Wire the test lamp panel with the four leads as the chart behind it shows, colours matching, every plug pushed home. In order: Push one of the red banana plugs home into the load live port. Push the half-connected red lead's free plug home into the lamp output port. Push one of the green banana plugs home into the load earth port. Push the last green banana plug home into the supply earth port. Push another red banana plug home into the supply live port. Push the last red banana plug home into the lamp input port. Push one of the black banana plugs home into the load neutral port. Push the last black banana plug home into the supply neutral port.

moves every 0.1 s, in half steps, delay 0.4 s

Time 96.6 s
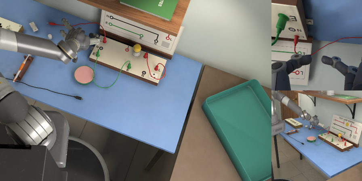C565 R472827473527558577405504530024t500475658i530624657m500522660r470624657e372737396

R471504514502464494500e516546519
R472506515500464493500e518538520
R471506516497464493500
R471506516497464493500e521530519
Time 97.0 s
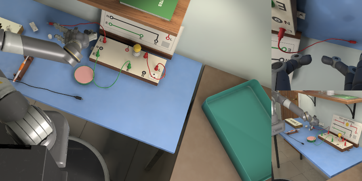C565 R464828476504555583400509499024t500475658i530623658m500522660r470624657e373746400

R470504518496464492500e522530518
R470506518496464492500e522520518
R472504519493464493500e522512518
R471504521493464493500e526510518
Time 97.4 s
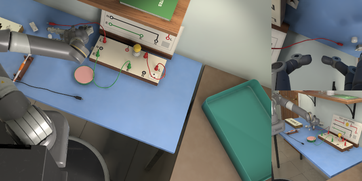C565 R457829479485556581405514473024t500475658i530623658m500522660r470624657e376754403

R469508523490466493500e526504518
R468510521489466492500e523502516
R468506521489466492500e520502514
R467504523487468494500
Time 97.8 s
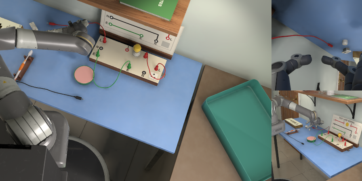C565 R449830483467561572417518447024t500475658i530623658m500522660r470624657e381758407

R467508523486468495500
R466510525483468496500
R467510526483468496500
R466512525483468496500e533502519
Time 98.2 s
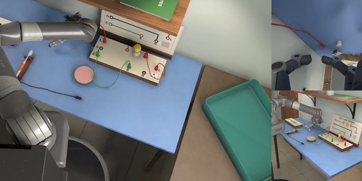C565 R442832488454569556435517426024t500475658i530623658m500522660r470624657e385759410

R466514525481470496500e536508518
R463518528480472498500e547514523
R463522528480472501500e553520522
R468530524484478501500e549528520
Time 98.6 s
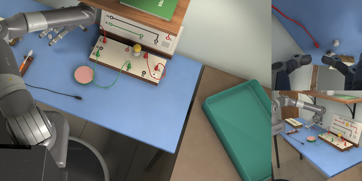C565 R434834493445576534456509410024t500475658i530623658m500522660r470624657e392758414

R473530520490486500500
R483520510
hold
R501500498500500500500
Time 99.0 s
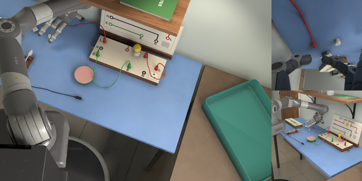C565 R426839498441580509477494403024t500475658i530623658m500522660r470624657e403761419

hold
hold
R500508500
R500518500
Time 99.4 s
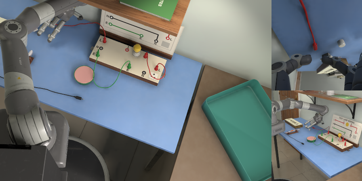C565 R423843500441581503482491402024t500475658i530623658m500522660r470624657e407764420

R500528503
R500532503499500502500
R500528500
R500522500
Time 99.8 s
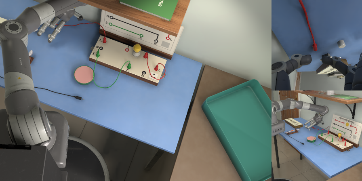C565 R423844500441581503482490402024t500475658i530623658m500522660r470624657e408765420

R500514500
R500510500
R500506500
hold
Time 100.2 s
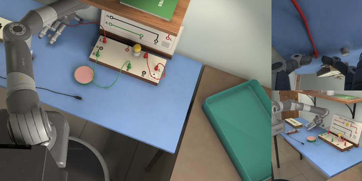C565 R423850500440580502482490402024t500475658i530623658m500522660r470624657e410768421

hold
R501504498t500505500m500495500
R501508498
Rm500495500
Rt500503501m500495500
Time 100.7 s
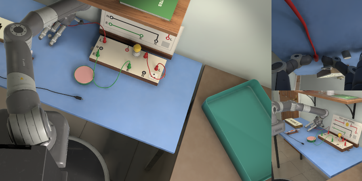C565 R423852501440580503482490402024t500475658i530623658m500522660r470624657e411770421

Rm500495500
Rt500503501m500495500
Rt500503501m500495500
Rt500504501m500495500
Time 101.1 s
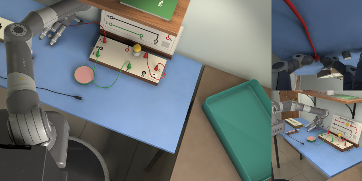C565 R423853501440580503482490402015t500479657i530624658m500517660r470624657e411770421

Rt500501499i500501499m500495497
Rt500507495i500498502m500487491r500495504
Rt500512492i500494505m500479485r500493506
Rt500513492i500490508m500478484r500492506
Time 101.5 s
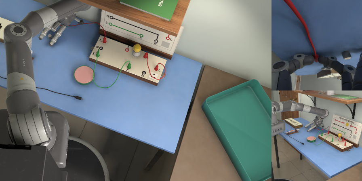C565 R424852501441580503482490402008t500481658i530624658m500513661r470624657e411770421

Ri500503497r500505496
Ri500505496
Ri500503497
Rr500503497
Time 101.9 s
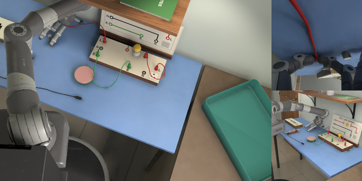C565 R424853500441580502482490402006t500482657i530622659m500512660r470619661e411770421

hold
Ri500502498
hold
hold
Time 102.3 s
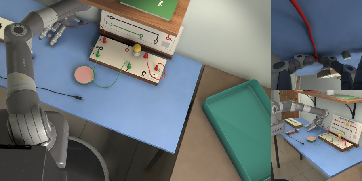C565 R424853500441580503482490402006t500482657i530624657m500512660r470625657e411770421

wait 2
R500498500
R501490498501500498500
R502476490507500490500e461486490
R508466479513502482500i500502498e430480478
R512464472514504476500e412478462
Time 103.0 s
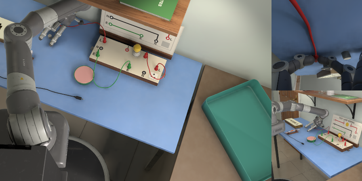C565 R424853500441580502482490402006t500482657i530624658m500512660r470626655e411770421

R517468468516506470500
R519470469517506468500
R519472469516506467500
R521472471513506468500
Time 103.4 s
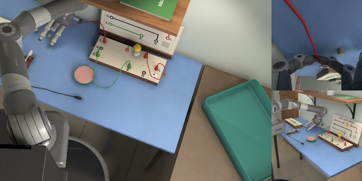C565 R425848498446584507481496402006t500482657i530623659m500512660r470626655e402767418

R524472470513508468500e434526444
R524474470513510468500e439540440
R525476471511510466500e447542440
R528476471511510466500e455544442
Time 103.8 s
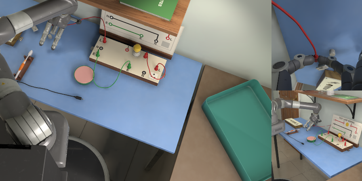C565 R429842492468592521477514404006t500482657i530623659m500512660r470626655e383765408

R532476469509512467500e463550442
R534476470507512466500e469540447
R537476472505512465500e469514451
R540476472504514466500e470492459
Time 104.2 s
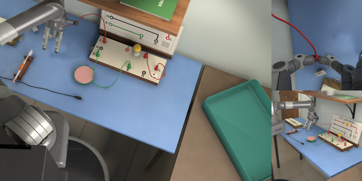C565 R435836485493595531476529407006t500482657i530623659m500512660r470626655e369772395

R544476469501516467500e473482466
R550478471497514466500e483490476
R553478474491514467500e490494486
R558480473489514468500e498496499
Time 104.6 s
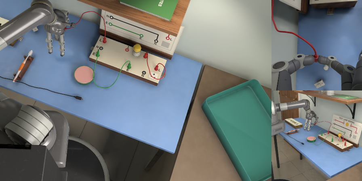C565 R443830478521591536477540411006t500482657i530623659m500512660r470626655e361779383

R562482475485512470500
R567484478481510472500
R571486479478510472500e521506529
R574490481476508476500e522488538
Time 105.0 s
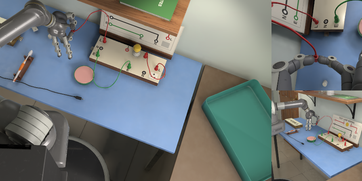C565 R455824472546583531479544413006t500482657i530623659m500512660r470626655e357776378

R574492486473504479500
R577496488471500482500
R580500490467498484500
R585504494469496485500
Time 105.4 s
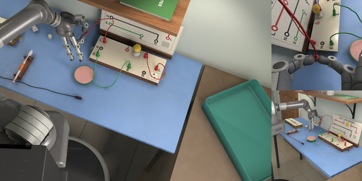C565 R472820465567573513481534408006t500482657i530623659m500512660r470626655e359778382

R588510496472494488500
R593516500477494491500
R595522504483494496500
R592532508491496499500
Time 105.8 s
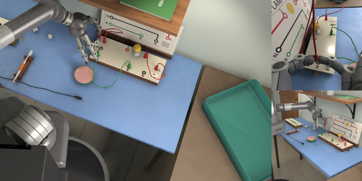C565 R490819462576565497484514402006t500482657i530622659m500512660r470626655e367777392

R584540510
R559544510
R533544509
R514536505
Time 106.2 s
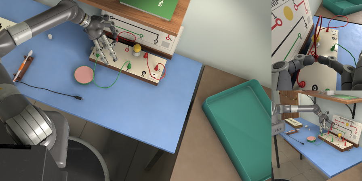C565 R508822462579560490488499401006t500482657i530622659m500512660r470626655e380780403

R504526501
R500512500
hold
hold
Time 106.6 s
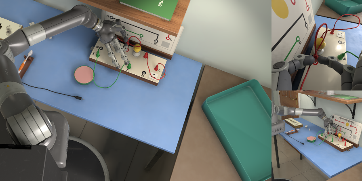C565 R522831464579560489489497401006t500482657i530622659m500512660r470626655e391784409

hold
R500506500500500497500e503518495
R502512501499500494500
R502514501
R501510498
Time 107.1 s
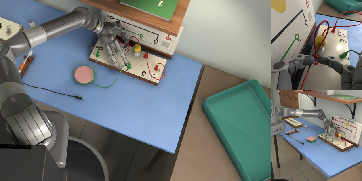C565 R522835464579560490489498401006t500482657i530622659m500512660r470626655e391786408

R501508498
R500508500e499492502
Re498490503
hold
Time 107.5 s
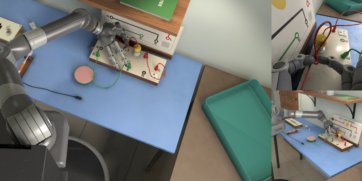C565 R522837464581558490489498401006t500482657i530623659m500512660r470626655e392790407

hold
hold
R501506498
R501508498
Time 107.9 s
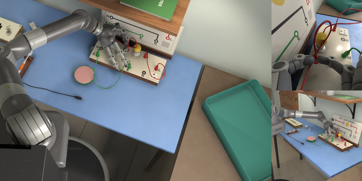C565 R522838464581558490489498401006t500482657i530623659m500512660r470626655e392789407

R501510498
hold
R500506500
hold
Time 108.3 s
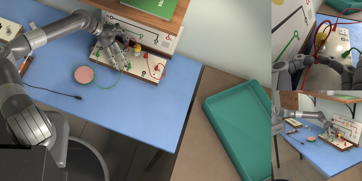C565 R523838464581558490489498401006t500482657i530623659m500512660r470626655e392789407

hold
R500502500t500499501i500503497m500499498r500499502
R500498500m500506500
R500492500497500500500m500507500
R501484498492500501500t500499501m500507501
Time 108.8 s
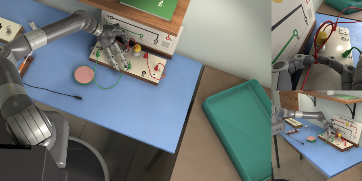C565 R523839464581558490489498401006t500482657i530623659m500512660r470626655e392790407

R503480500487500501500m500502501
R503480502490500500500m500499500
R503488502494500501500m500498500
hold
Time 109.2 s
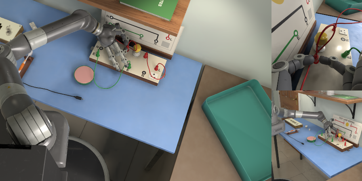C565 R522838464581558489489496401012t500481658i530623659m500517660r470625657e392789407

R500500500t500501500
hold
hold
hold
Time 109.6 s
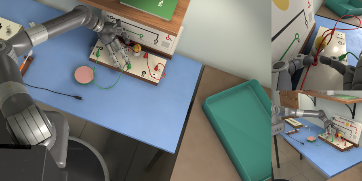C565 R523835464580558485489490401013t500481658i530623659m500517660r470625657e393786409

R503500500t500505500i500502498m500495500
R504500501
R504502501m500495500
Rt500504500m500495500
R498502499t500504500m500495500
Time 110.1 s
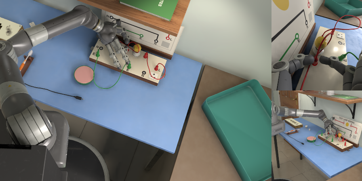C565 R523835464580558485489490401012t500482658i530623659m500517660r470625657e393786409

R498506499t500501499m500496498r500499501
R502520497t500507495i500499500m500487492r500494505
R503536495t500513492i500496503m500479487r500493506
R502542494t500515490i500494505m500476484r500492506
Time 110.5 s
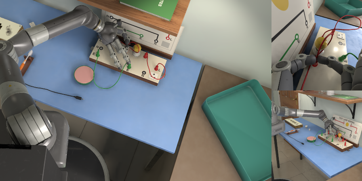C565 R524835464580558485489490401001t500486659i530622660m500511661r470625657e394786410

R500542493t500515491i500495504r500492506
R500542493i500496503r500492506
R499540492i500496503r500492505
R497526493r500492505
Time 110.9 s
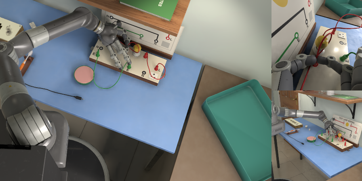C565 R524837464581557486489490401000t500487657i530615665m500510659r470619661e394788409

R498510496i500497502r500492505
R498504496r500492505
R498498496r500492505
hold
